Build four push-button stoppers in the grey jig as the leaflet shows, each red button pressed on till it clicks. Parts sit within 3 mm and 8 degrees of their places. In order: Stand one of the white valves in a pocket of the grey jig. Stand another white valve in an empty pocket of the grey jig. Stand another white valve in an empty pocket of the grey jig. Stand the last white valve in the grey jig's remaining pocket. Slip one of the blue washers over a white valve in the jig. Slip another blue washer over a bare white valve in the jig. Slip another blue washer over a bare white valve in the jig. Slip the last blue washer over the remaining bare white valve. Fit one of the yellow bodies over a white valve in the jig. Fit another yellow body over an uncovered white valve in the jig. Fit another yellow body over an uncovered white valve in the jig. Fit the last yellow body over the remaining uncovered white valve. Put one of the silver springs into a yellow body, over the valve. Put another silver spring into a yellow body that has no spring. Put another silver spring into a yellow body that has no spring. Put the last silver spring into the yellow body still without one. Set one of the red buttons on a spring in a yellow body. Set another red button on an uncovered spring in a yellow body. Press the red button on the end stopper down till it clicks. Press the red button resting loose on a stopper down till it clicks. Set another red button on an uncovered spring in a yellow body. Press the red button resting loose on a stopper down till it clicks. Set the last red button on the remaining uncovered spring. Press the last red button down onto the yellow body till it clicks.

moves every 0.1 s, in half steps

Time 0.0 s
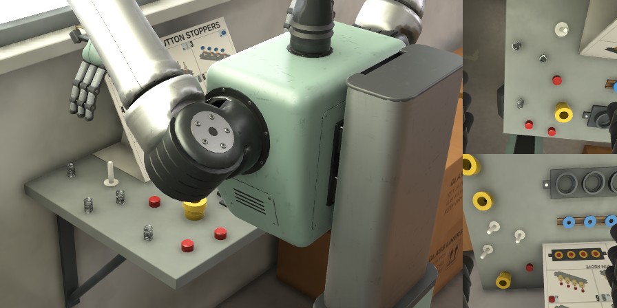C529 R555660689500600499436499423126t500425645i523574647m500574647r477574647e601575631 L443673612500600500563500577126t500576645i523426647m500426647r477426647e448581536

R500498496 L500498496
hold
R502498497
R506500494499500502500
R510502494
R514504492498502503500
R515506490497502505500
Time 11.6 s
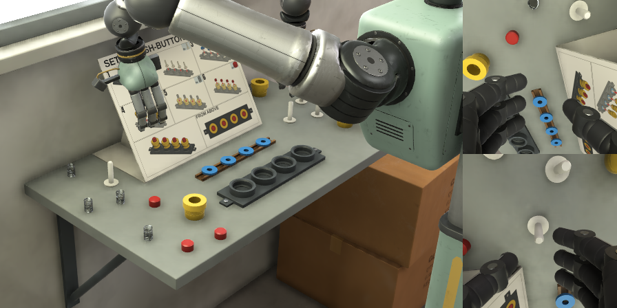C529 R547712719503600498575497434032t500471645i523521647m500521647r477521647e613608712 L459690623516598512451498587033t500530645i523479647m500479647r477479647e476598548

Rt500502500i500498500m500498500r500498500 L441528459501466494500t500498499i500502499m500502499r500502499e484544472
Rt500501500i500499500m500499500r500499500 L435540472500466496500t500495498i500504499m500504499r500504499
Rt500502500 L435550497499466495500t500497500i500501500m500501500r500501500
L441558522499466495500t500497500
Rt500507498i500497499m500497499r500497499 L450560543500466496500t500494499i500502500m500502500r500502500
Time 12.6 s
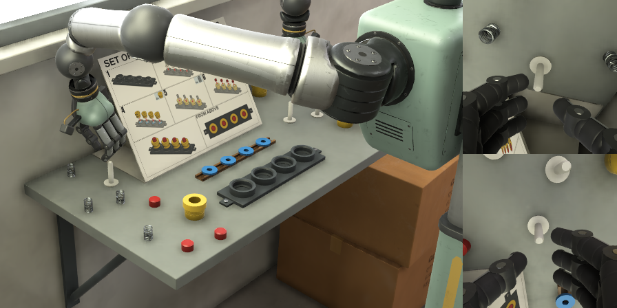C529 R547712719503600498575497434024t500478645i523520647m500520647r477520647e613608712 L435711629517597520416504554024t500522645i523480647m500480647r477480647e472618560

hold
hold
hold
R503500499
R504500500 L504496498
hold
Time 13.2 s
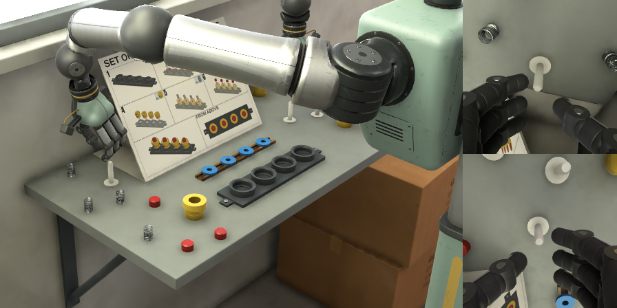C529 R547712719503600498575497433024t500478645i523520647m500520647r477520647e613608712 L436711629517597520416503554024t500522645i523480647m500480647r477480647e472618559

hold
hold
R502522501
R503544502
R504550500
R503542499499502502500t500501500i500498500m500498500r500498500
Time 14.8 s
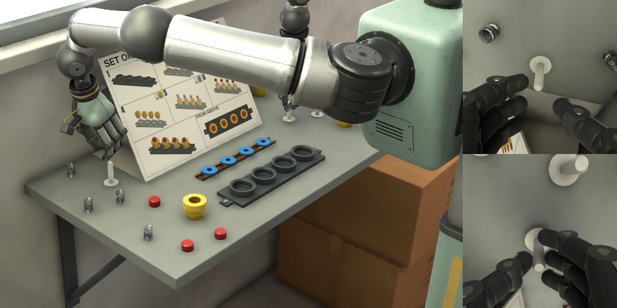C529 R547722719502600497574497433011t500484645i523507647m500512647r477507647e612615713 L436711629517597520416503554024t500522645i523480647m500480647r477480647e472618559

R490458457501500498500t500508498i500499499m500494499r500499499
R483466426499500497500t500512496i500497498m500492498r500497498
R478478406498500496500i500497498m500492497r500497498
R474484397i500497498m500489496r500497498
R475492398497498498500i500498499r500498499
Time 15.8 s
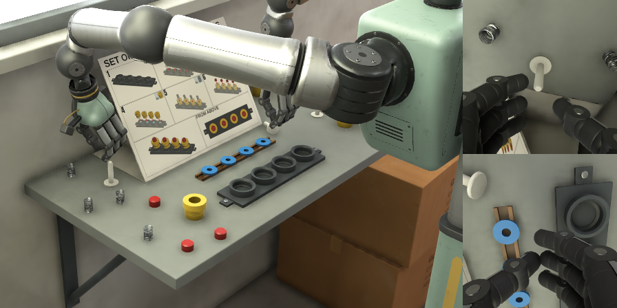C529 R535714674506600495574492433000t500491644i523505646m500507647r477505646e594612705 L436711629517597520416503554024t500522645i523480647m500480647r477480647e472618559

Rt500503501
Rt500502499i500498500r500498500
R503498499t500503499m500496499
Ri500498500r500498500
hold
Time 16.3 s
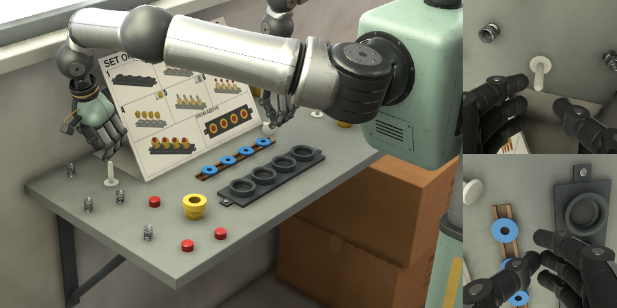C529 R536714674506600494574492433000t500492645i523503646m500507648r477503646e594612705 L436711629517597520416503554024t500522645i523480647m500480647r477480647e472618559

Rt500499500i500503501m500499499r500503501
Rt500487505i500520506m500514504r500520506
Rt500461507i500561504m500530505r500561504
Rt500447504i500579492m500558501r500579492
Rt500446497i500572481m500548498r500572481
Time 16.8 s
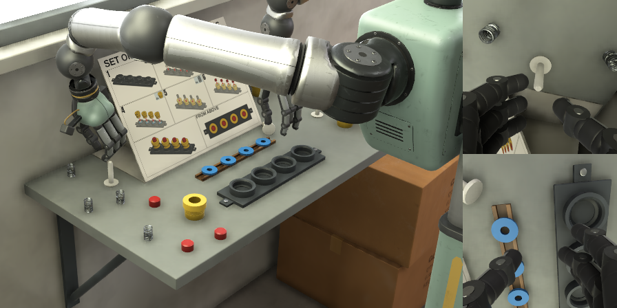C529 R536714674506600494574492433055t500464652i523554653m500536653r477554653e594612705 L436711629517597520416503554024t500522645i523480647m500480647r477480647e472618559

Rt500465494m500537494
Rt500479494m500519495
Rt500487495i500512491r500512491
Rm500504498
R501500505500496500500t500499498m500498499
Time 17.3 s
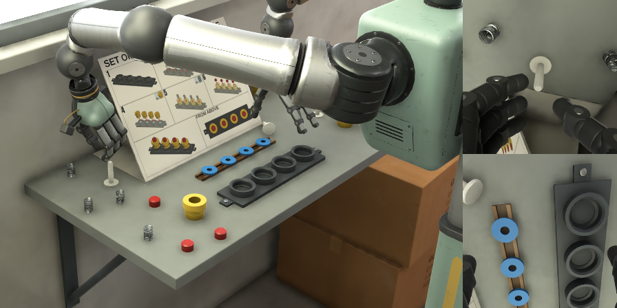C529 R536714674506600494574492433126t500426646i523600631m500574647r477600631e594612705 L436711629517597520416503554024t500522645i523480647m500480647r477480647e472618559

R501504514499488502500t500505499i500502498m500494499r500502498
R499506525495478504500t500509500i500501499m500491500r500501499
R499508534494470506500t500510500m500490500
R497508537494464506500t500510500m500490500
R496510539493464505500t500508500m500489500
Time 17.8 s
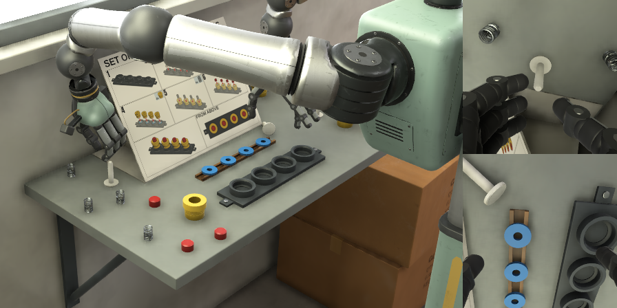C529 R535716681504600491587492452106t500437645i523602629m500561647r477602629e597613707 L436711629517597520416503554024t500522645i523480647m500480647r477480647e472618559

R496510539493464505500t500506499m500490499
R499510538494464506500t500506500m500489500
R498508540494464506500t500506500m500489500
R496508539493464505500t500507500m500489500
R496510539493464505500t500508500m500489500
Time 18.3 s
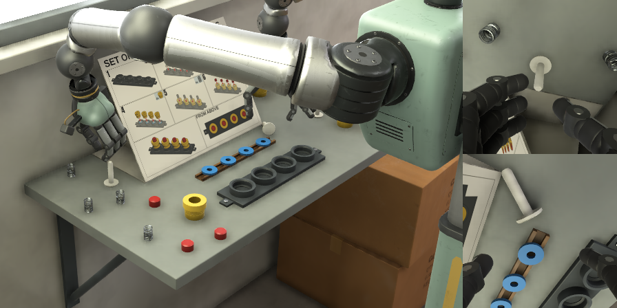C529 R533719693504599486599494485081t500445645i523602629m500544647r477602629e598614707 L436711629517597520416503554024t500522645i523480647m500480647r477480647e472618559

R496512539494464506500t500509500m500488500
R497510537494466506500t500509500m500488500
R497508537494466506500t500509500m500488500
R498506531494472506500t500509500m500488500
R499504522495480504500t500509500m500489500e489512496
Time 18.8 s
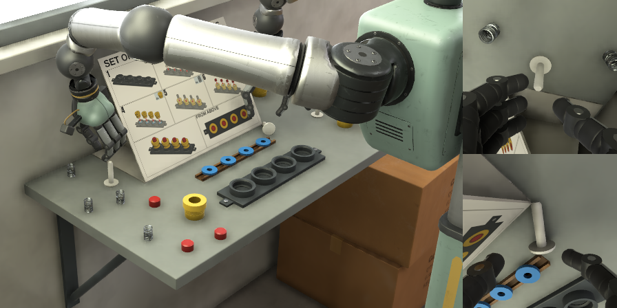C529 R531722703504598481598499517053t500457645i523602629m500527647r477602629e595615706 L436711629517597520416503554024t500522645i523480647m500480647r477480647e472618559

R499502513498488503500t500509500m500495500e490514497
Rt500510500m500496500e492510498
Rt500511500
R504498498500500500500t500512500
Rt500502499m500497499
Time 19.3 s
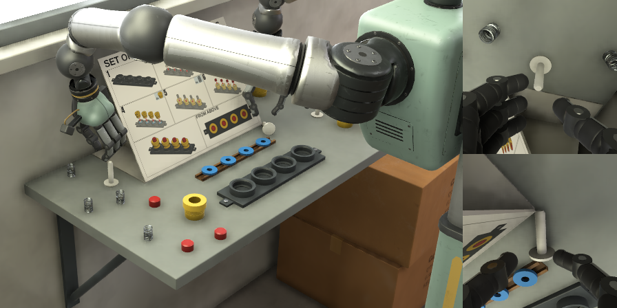C529 R531722705504598480597501523032t500471646i523602629m500520647r477602629e595616707 L436711629517597520416503554024t500522645i523480647m500480647r477480647e472617559

R503500499t500505498i500498502m500492497r500498502
Rt500504499i500501500m500501500r500501500
R503502499500502500500t500505500m500502501
R505512499501506498500
R507520500501508498500t500501500m500498499
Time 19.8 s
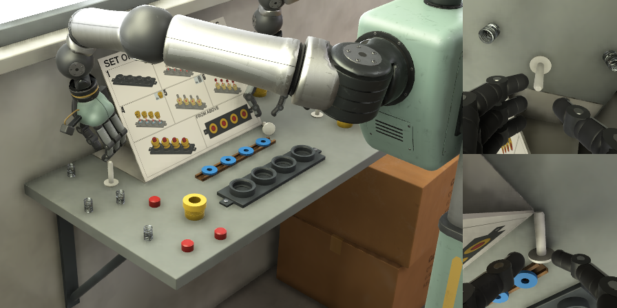C529 R531724705505598480598500521025t500477645i523602630m500519647r477602630e595617707 L436711629517597520416503554024t500522645i523480647m500480647r477480647e472618559

R505524499t500502500m500501500
R504526498
R502528497
R502524497t500502500m500498500
R502516497t500504500m500496500
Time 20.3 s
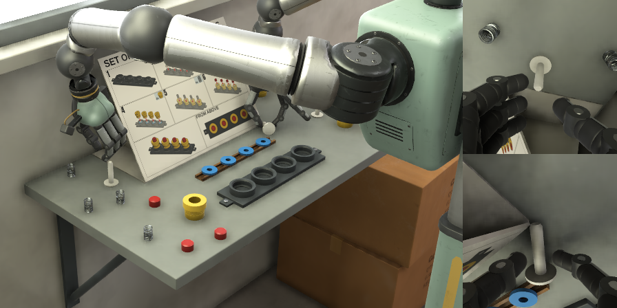C529 R531731704505598480598499519023t500478645i523602630m500519646r477602630e594622707 L436711629517597520416503554024t500522645i523480647m500480647r477480647e472618559

R504508498t500504500m500496500
R503502499t500504500m500496500
Rt500504500m500496500
Rt500504500m500496500
Rt500504500m500496500
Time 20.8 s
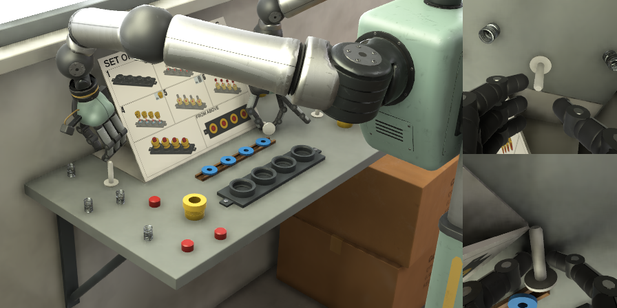C529 R532732704504598480598499519012t500484645i523602630m500513646r477602630e594623707 L436711629517597520416503554024t500522645i523480647m500480647r477480647e472618559

Rt500504500m500495500
Rt500501500m500498499
Rt500504498i500499500m500492496r500499500
R503490499t500508497i500496503m500487494r500496503
R503470499t500510495i500493505m500485493r500493505
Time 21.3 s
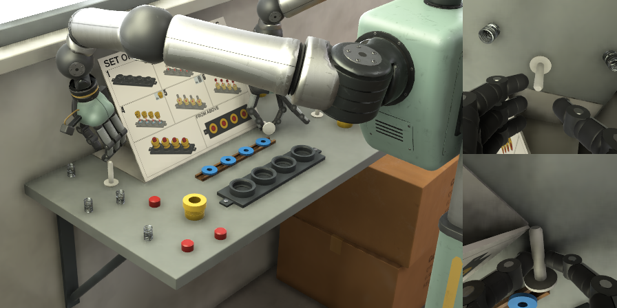C529 R532732704504598480598499519008t500485645i523598633m500511646r477598633e594622707 L436711629517597520416503554024t500522645i523480647m500480647r477480647e472618559

R509458496t500510496i500494505m500486494r500494505
R523464488i500496503m500486494r500496503
R541478477500502500500i500498501r500498501
R564496465500506500500i500498501r500498501
R577508459500506500500
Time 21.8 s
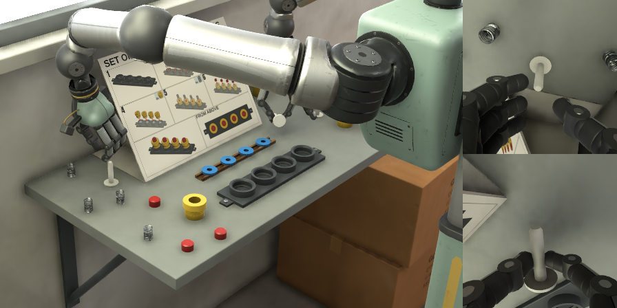C529 R540725699504598480599500517007t500486644i523589640m500511646r477589640e604617711 L436711629517597520416503554024t500522645i523480647m500480647r477480647e472618559

R576516460499506502500i500496503r500496503
R563514467
R544510475498502499500
R526506483i500501499r500501499
hold
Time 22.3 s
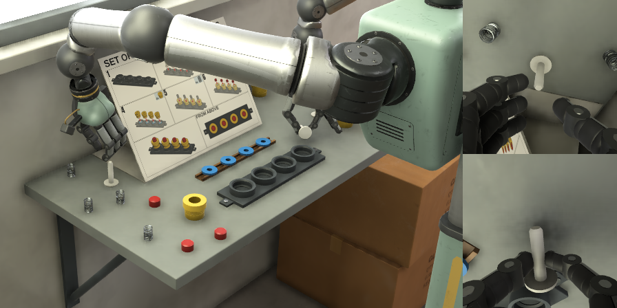C529 R555728691503598479599500514007t500486644i523586642m500511646r477586642e617619715 L436711629517597520416503554024t500522645i523480647m500480647r477480647e472618559

R503500499
hold
R503498499
R503502499
R501514498500502500500
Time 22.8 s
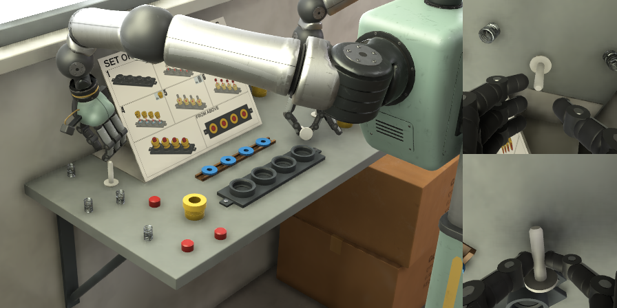C529 R555729691503598479599500513007t500486644i523584643m500511646r477584643e617619715 L436711629517597520416503554024t500522645i523480647m500480647r477480647e472618559

R501520498t500505498i500503498m500492497r500503498
R503516499t500501500i500501500m500499500r500501500
R503508499t500499500m500501500
hold
R501500498502500501500t500499499m500500499
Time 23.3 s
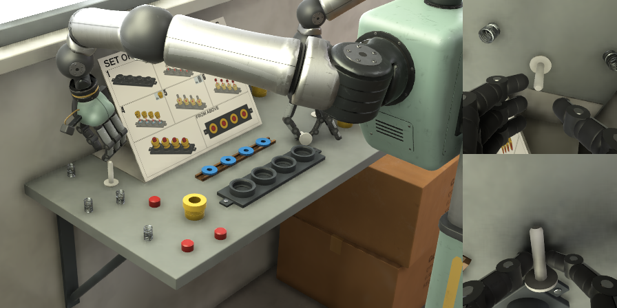C529 R555733691503598479599500513010t500485645i523584643m500513646r477584643e616622715 L436711629517597520416503554024t500522645i523480647m500480647r477480647e472618559

Rt500499500i500499501m500501500r500499501
Rt500495500i500503498m500505500r500503498
Rt500493500i500510493m500508500r500510493
R502498501496500500500t500495500i500514490m500506500r500514490
R502496501489500498500
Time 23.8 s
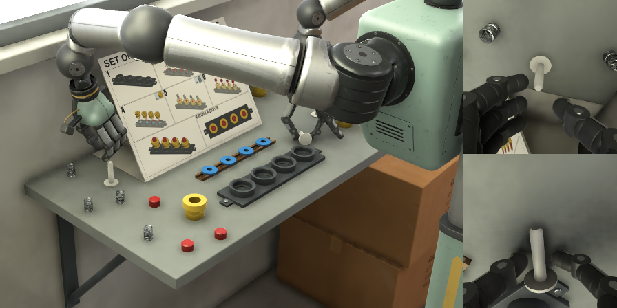C529 R555733691503597477599500513023t500479644i523592638m500519646r477592638e616622715 L436711629517597520416503554024t500522645i523480647m500480647r477480647e472618559

R501496503481500496500i500507494r500508494
R500498507473500494500i500504496r500504496
R500498507467500493500i500506495r500504496
R500498507466500492500r500505495
R500500507466500492500
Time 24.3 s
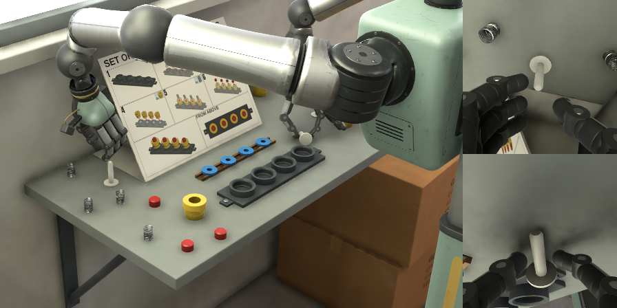C529 R555732693509587452599497513023t500479644i523602630m500520646r477601630e613626715 L436711629516597520416503554024t500522645i523480647m500480647r477480647e472618559

R501502505466500492500i500501499
R500502504469500494500
R500502504475500495500
R501500503483500497500
Ri500502498
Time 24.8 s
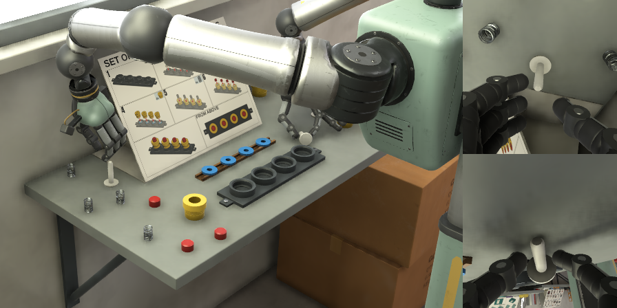C529 R554732694513573433599495514023t500479644i523601631m500520646r477602629e602632711 L436711629517597520416503554024t500522645i523480647m500480647r477480647e472618559

R502500497498500499500
R502498497
hold
R503500499t500502500i500502498m500498500
R504504498t500504500m500496500
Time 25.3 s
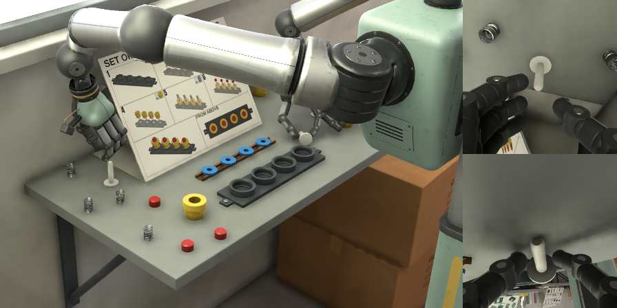C529 R554733694514573433599494514022t500479644i523601631m500519646r477602629e601632711 L436711629517597520416503554024t500522645i523480647m500480647r477480647e472618559

R503504495
Rt500504500m500496500
Rt500504501m500496501
Rm500496501
Rt500504500m500495500
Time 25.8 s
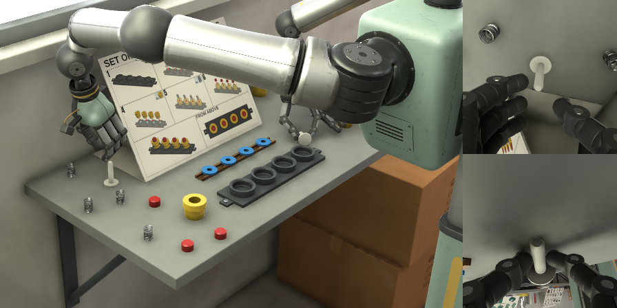C529 R554733693513573433599495514011t500484645i523600631m500513647r477602629e601632711 L436711629517597520416503554024t500522645i523480647m500480647r477480647e472618559

Rt500505500m500494500
Rt500503500m500497500
Rt500504498i500502498m500493497r500499501
R504496498t500507497i500499501m500487494r500497503
R504488498t500511495i500495504m500483491r500495504
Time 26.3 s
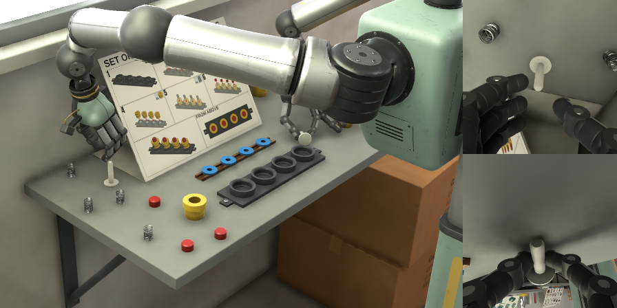C529 R554732693514573433599494514007t500486645i523599632m500511647r477601630e601632711 L436711629517597520416503554024t500522645i523480647m500480647r477480647e472618559

R503476499501502498500t500507497i500493505m500489495r500494505
R501468498502508492500t500504498i500493505m500494497r500494505
R501464494503514483500i500494504r500494505
R502466489504518477500i500494504r500493505
R498468483504522472500t500506498i500494503m500491497r500493504
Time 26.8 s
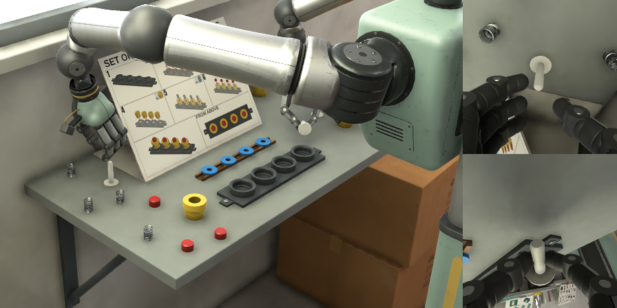C529 R554724692516573434598481502008t500486645i523589640m500511646r477591638e603628711 L436711629517597520416503554024t500522645i523480647m500480647r477480647e472618559

R499472478505524471500t500507498i500495503m500490496r500493504
R496476475505524471500t500508497i500494503m500488495r500493504
R494482474503522471500t500509497i500493503m500486494r500493504e475496491
R494486471503522471500t500509496m500485493r500493504e473490487
R492488470505524471500t500510496i500496502m500484493r500494503e478494490
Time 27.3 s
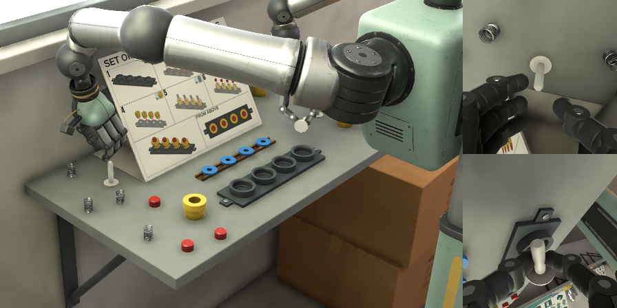C529 R552719685521571433587455479007t500486645i523580644m500511646r477581644e600626710 L436711629517597520416503554024t500522645i523480647m500480647r477480647e472618559

R492490470505524471500i500498501e477498492
R492494470505524471500e476502486
R489494471504522472500e474506490
R489496471504522472500e474504490
R491498472504524472500e478502490
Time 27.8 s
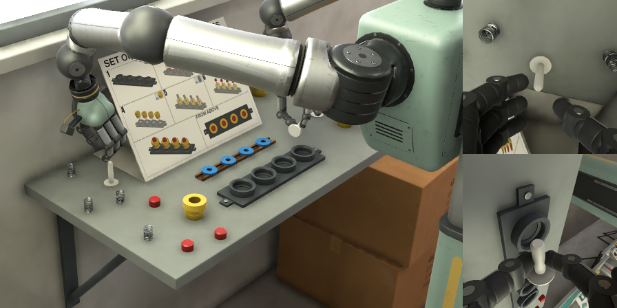C529 R549718677525568431564435459007t500486645i523578645m500511646r477578645e596626708 L436711629517597520416503554024t500522645i523480647m500480647r477480647e472618559

R491496472505524471500
R492498470505524471500e476508489
R490500469505524471500e476510489
R489500471504524472500e480514491
R488500472504524472500e479512488
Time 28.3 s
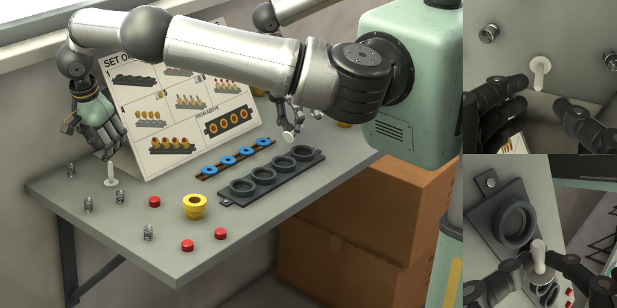C529 R546718669527565429533424444007t500486645i523578645m500511646r477578645e592628706 L436711629517597520416503554024t500522645i523480647m500480647r477480647e472618559

R490498473505524471500e477508487
R490498473505524471500e479510488
R489500471504524472500e483510490
R488500472504524472500e484512488
R490498473504524472500e483512490
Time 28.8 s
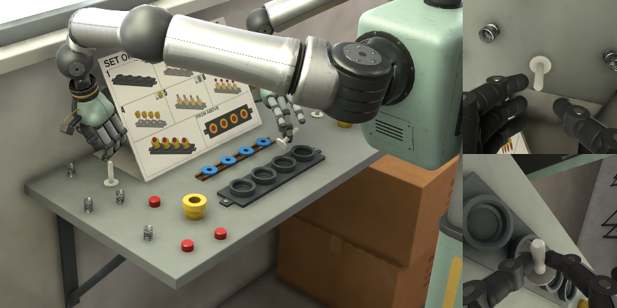C529 R542718662528561426497423436007t500486645i523578645m500511646r477578645e588630704 L436711629517597520416503554024t500522645i523480647m500480647r477480647e472617559

R489500475504524472500e484510491
R487500474504524472500
R487498474505524471500
R487496474505524471500e487514490
R489500475505524471500e486512492
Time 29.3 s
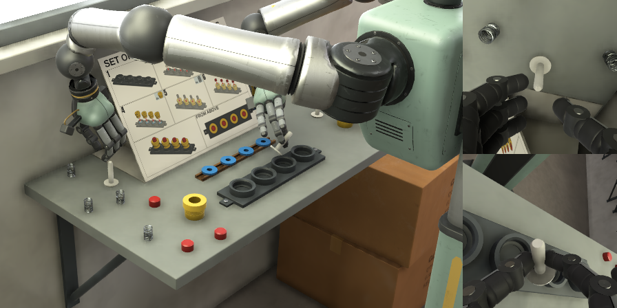C529 R538718655527557423462432437007t500486645i523578645m500511646r477578645e586634702 L436711629517597520416503554024t500522645i523480647m500480647r477480647e472617559

R489500475504524472500e486516492
R486498476504524472500e488514493
R486500476504524472500e490512494
R486500476505524471500e488518493
R486498476504524472500e491518492
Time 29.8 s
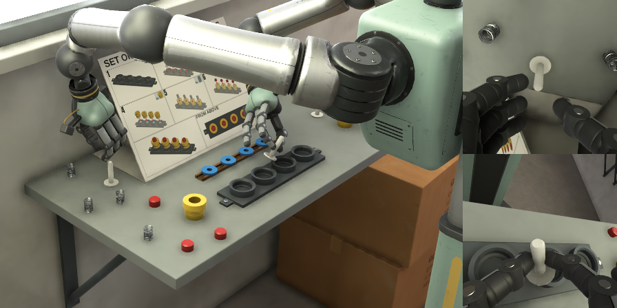C529 R533718648524554420432450446007t500486645i523578645m500511646r477578645e584638701 L436711629517597520416503554024t500522645i523480647m500480647r477480647e472617559

R488500477504524472500e493516496
R489498480505524471500e494514494
R489500480505524471500
R490500481504524472500
R492500482504524472500e498516499
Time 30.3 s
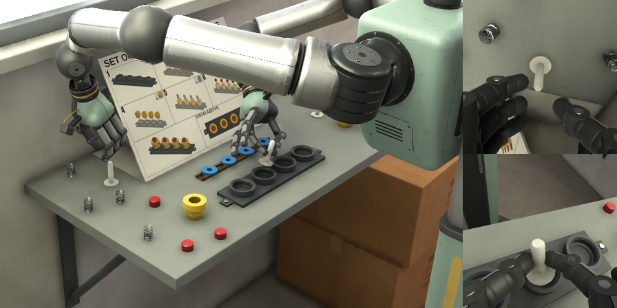C529 R529718643520552417411475462007t500486645i523578645m500511646r477578645e584643700 L436711629517597520416503554024t500522645i523480647m500480647r477480647e472618559

R493500484504524472500e500510500
R494500487504524472500
R494502490503522474500
R498502492503518479500
R500500496504512486500t500506498i500499501m500489496r500499500
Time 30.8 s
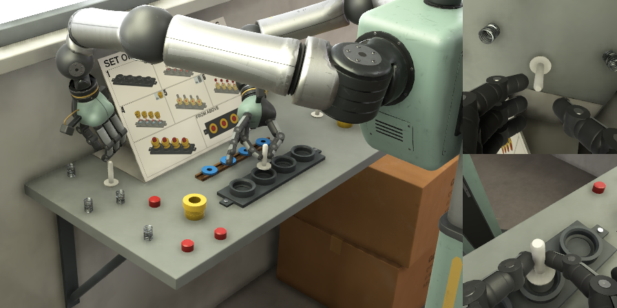C529 R527719640516551416402498480007t500486645i523578645m500511646r477578645e586648700 L436711629517597520416503554024t500522645i523480647m500480647r477480647e472617559

R503500499501506494500t500504499i500500501m500494498
R503498499i500502499r500503499
R503498499500500500500t500504498i500504498m500493497r500505498
Ri500504498r500505498
R503504499 L504510500
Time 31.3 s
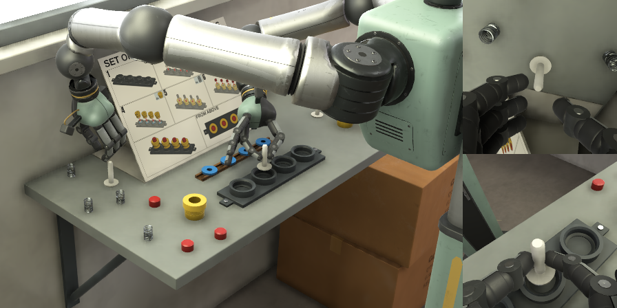C529 R527719640516551416402500482008t500486645i523582643m500511647r477582643e586648700 L436712629517597520416503554024t500522645i523480647m500480647r477480647e472617559

R504516498500500504500i500502499r500502499 L510534503
R504526498501500505500 L513550505
R504528500501500503500 L512546507
R504524500t500503499m500496499 L511536509t500496500i500503500m500503500r500503500
R504516498t500501500m500499500 L507522504t500495500i500505500m500505500r500505500
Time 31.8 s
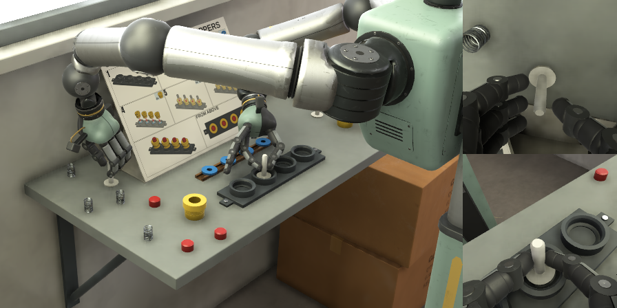C529 R527726640515552416402498482008t500486645i523583643m500511647r477583643e586651699 L438723631517597520416504554021t500520645i523481647m500481647r477481647e472624561

R504506498t500499500i500499500m500501500r500499500 L503508502t500495500i500505500m500505500r500505500
R503502499 Lt500495500i500505500m500505500r500505500
Rt500499500m500501500 L502498501t500495500i500505500m500505500r500505500
R503498499t500498500r500501500 Lt500495500i500505500m500505500r500505500
Rt500495500m500504500r500501500 Lt500495500i500505500m500505500r500505500
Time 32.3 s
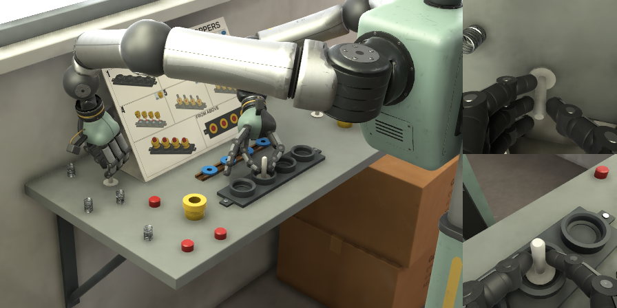C529 R527727640515552416402498482012t500484645i523582643m500513647r477583643e585652699 L438724631517597520416503554009t500514645i523489647m500487647r477489647e472625562

Rt500493500i500510494m500507500r500509495 L503498499t500500499i500505500m500500499r500505500
R503496502t500495500i500515491r500513492 L503488499t500500499i500505500m500500499r500505500
R502492508t500498500i500515490r500513491 L504468498t500498499i500501500m500503499r500501500
R501484519i500511492r500511492 L511452485t500493498i500501499m500505499r500501499
R498474531i500507495r500508494 L524450466498502499500t500490496i500502498m500507498r500502498
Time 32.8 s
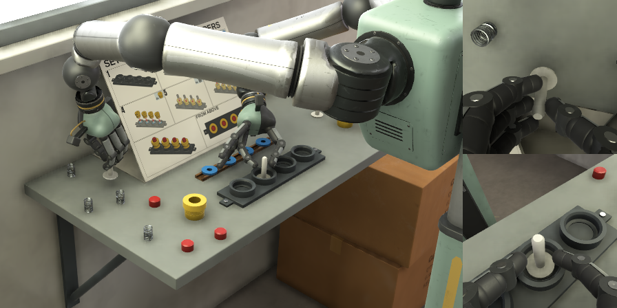C529 R526724643514552416402498482024t500478645i523599632m500520647r477599632e585651699 L439717629516597520416503554008t500513645i523493646m500487647r477493646e471621559

R500474532501496503500 L540462447499506497500t500488495i500504498m500508497r500504498
R507484520503490506500i500502498r500502498 L556480435499506497500t500490496m500509497
R514494512503482511500 L570492439498506496500m500511496
R517496514503474515500i500501499r500502498 L583496460497506498500e501496450
R521496519505470519500r500503497 L593498479497508498500t500493498e502496469
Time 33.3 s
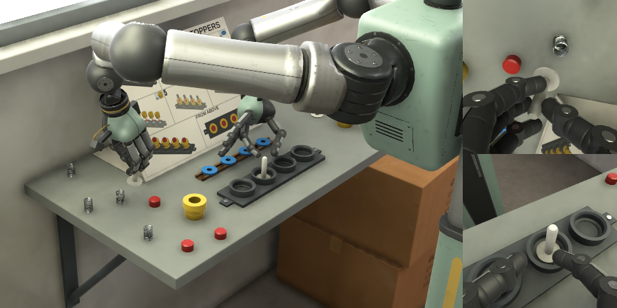C529 R528722649522556420406489466024t500478645i523602629m500520647r477600631e581642697 L457714615519597518419505558007t500510644i523497645m500485648r477497645e471617539

R522494522505470519500 L596498498498508496500e501498487
R520494521505468519500 L599498508498506496500
R519494520506468517500 L598498515499506497500m500513495
R519494520506468517500 L598498515499508497500
R519494520505470519500 L597498516498508496500
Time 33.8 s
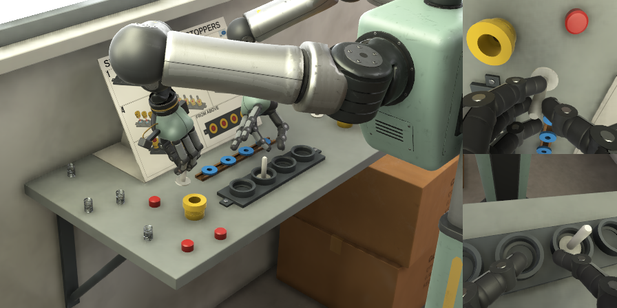C529 R533720655534564431424476440024t500478645i523603629m500520647r477600631e576631694 L483713618522596515423508564007t500510645i523497645m500485648r477497645e471618537

R519494523507470520500 L598498517498506496500e499496534
R519494523507470520500 L598498517498506496500
R519494523506470517500 L595498515499506497500
R518496522506468517500 L587500513499506497500
R515494522505468519500 L572500511498506499500
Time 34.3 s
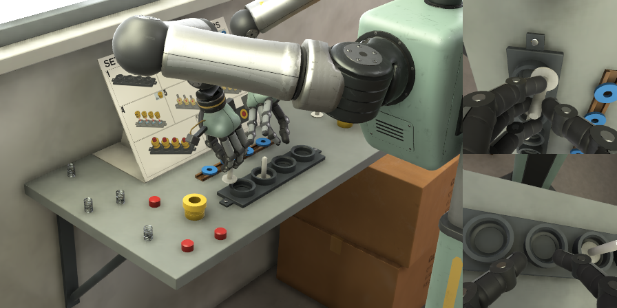C529 R538720662539574446450468420024t500478645i523603629m500520647r477600631e575622693 L508714623525596512427511568007t500510645i523497645m500485648r477497645e470618547

R514494524505470519500 L551498508498504499500
R516494525505470519500 L531498506
R516494525506470517500e506476501 L515498502
R514494524506470517500e509486505
R513494526507470520500e512486507
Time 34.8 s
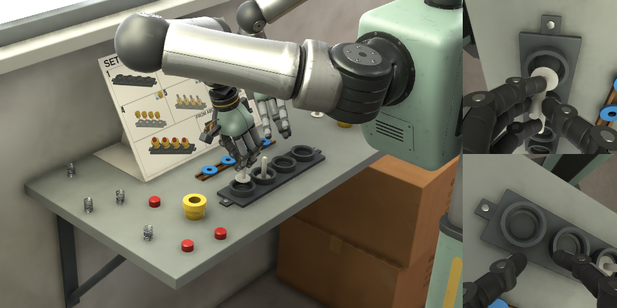C529 R541719670539583461481466408024t500478645i523603629m500520647r477600631e578615694 L513714624526596511428512569007t500510645i523497645m500485648r477497645e471618551

R514494529507470520500e516482509
R514494529505470519500e518488513
R514494529505470519500e520490514
R512494528506470517500
R514494529506468517500
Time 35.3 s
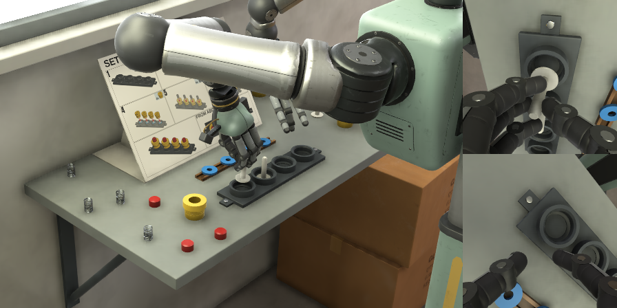C529 R544718678533591476514470406024t500478645i523603629m500520647r477600631e584609698 L513714624526596511428512568007t500510645i523497645m500485648r477497645e471618551

R514494529505468519500e528488516 Li500501500m500514495r500501500
R512494528505470519500e534496522
R511494529507470520500e534498522
R511494529507470520500e537500524
R516496528505470519500e542500524 L503500499
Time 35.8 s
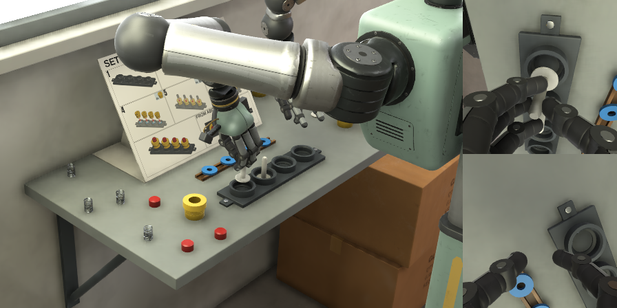C529 R546717687520597488546480414024t500478645i523603629m500520647r477600631e594607704 L513713624526596511428512568007t500510645i523498645m500486648r477498645e471618551

R517496526505470519500
R517494523505470519500
R517494523506470517500e548500521
R517494526506470517500e553510524
R524494539504476516500e560508523
